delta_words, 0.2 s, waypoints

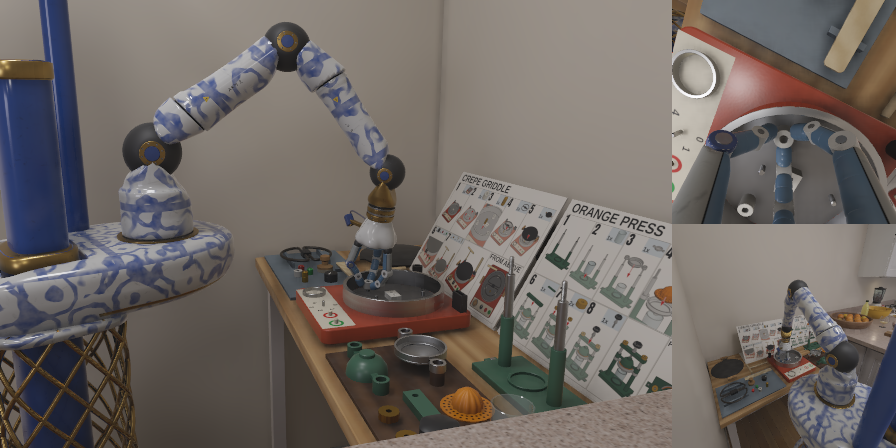R 73 401 1207, -14 98 12, 97 11 22, 17, tips 0 -17 146, 14 8 145, -14 8 146. Base. Camera 462, 0 22 98, 100 0 0

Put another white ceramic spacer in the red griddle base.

R down 6 tipaway 0 close 15t500506498i492495496m510495495 B500500500
